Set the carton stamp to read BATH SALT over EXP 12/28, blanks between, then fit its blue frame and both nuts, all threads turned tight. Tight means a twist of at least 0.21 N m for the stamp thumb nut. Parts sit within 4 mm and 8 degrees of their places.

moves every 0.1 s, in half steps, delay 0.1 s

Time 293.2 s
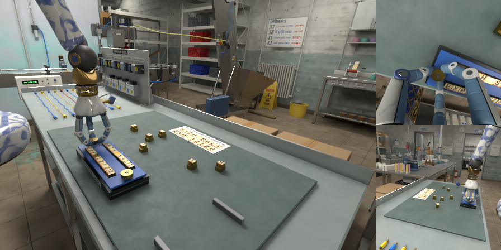C520 R427571399500600500555500417021t500481644i517504644m485512645e384439400

R499498499500528500500t501515493i472505487m515476485
R499498499500530500500
R499498499501522499500t501515493i472507487m515475485
R497498497501514499500
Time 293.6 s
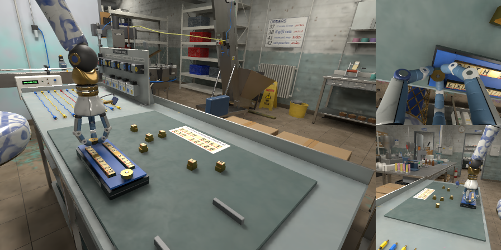C520 R427571400500600500542500409021t500481644i517504644m485512645e383439401

Rt501514493m514474485
hold
hold
Rt501508496i486499494m509487493
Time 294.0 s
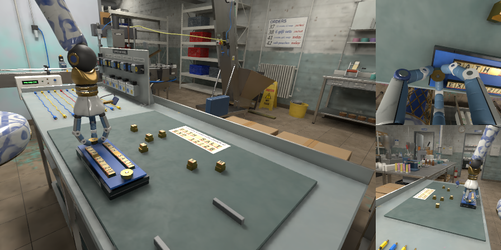C520 R427571399500600500538500408022t500481644i517505644m484511645e383439401

Rt500501500i500499500m501501500
Rt500499500i501500500m500501500
R499500499t500499500i500502500m499501500
R500500500
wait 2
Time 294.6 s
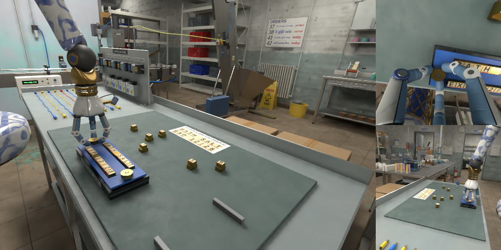C520 R427571399500600500538500407026t500479645i520505644m483514645e383439401

hold
Ri498501499
Ri497501499
hold
Ri497501499
Rt500500499
Ri497501499m500499500
R500496500m499499500
R500484500i497502499
R503470497
R513468484500496500500
